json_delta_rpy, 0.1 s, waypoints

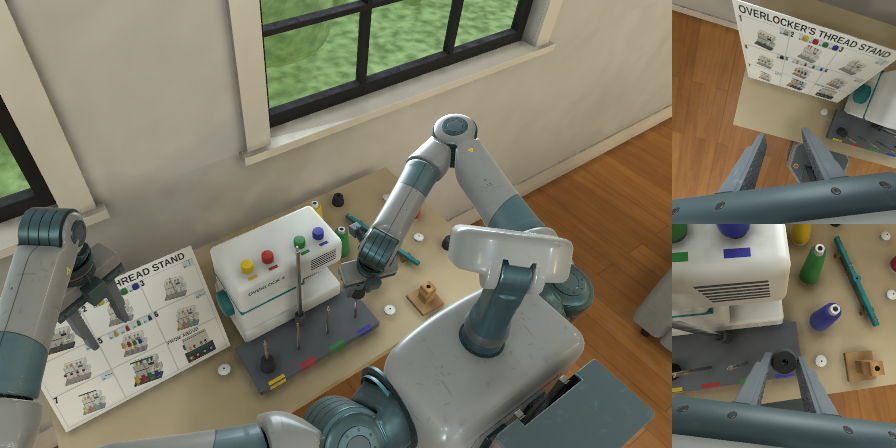R 443 -71 164, 30 -8 -95, -26 -97 0, 40. L 484 480 403, 0 0 -100, 41 -91 0, 58. Base. Camera -146 424 1204, 56 -40 -72, -56 -83 3

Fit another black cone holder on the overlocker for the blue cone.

{"right": {"position": {"x": -0.6, "y": 0.2, "z": -7.6}, "rotation": {"roll": 0.0, "pitch": 0.3, "yaw": 0.1}, "grip": 0.24}, "left": {"position": {"x": -0.1, "y": 0.2, "z": -0.1}, "rotation": {"roll": 0.0, "pitch": 0.2, "yaw": -0.2}}, "base": {"forward": 0.2, "left": 0.0, "turn_left": 0.0}}
